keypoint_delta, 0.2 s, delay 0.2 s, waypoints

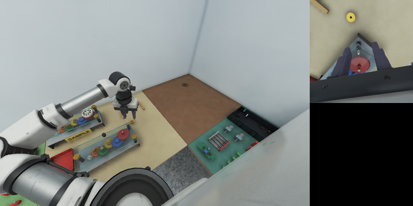R -139 454 350, 0 100 0, 100 0 -7, 42. Base. Camera 593, 0 71 71, 100 0 0

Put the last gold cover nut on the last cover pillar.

R483568550499499490498500510 B499500500
